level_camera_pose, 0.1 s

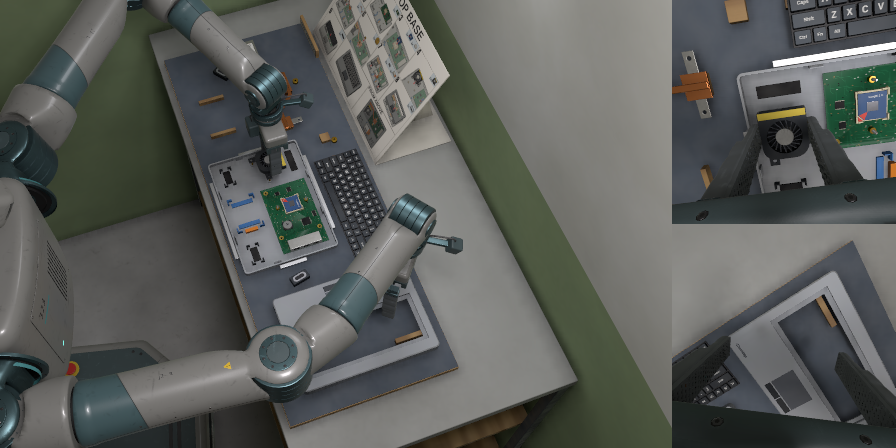R 143 1539 703, 0 100 0, -35 0 -94, 128. L -126 1615 1040, 0 100 0, 34 0 -94, 55. Base. Camera 2510, 1 88 48, 100 -1 0
R536885426500600500465500406128 L468904510500600500534500406055 B500500500

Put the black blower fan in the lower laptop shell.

L469905510501600501534500406045
